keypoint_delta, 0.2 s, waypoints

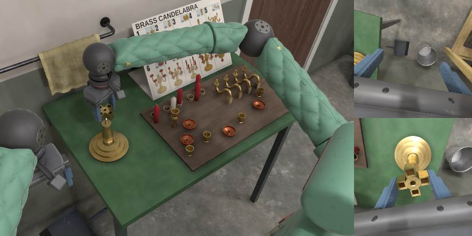R -169 835 781, 0 100 0, -53 0 -85, 57. L -246 719 414, 0 100 0, -79 0 -62, 110. Base. Camera 1019, 5 74 68, 100 -7 0

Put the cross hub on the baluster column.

R500505501497500495502500503 L500500500500500500500500500 B500500500
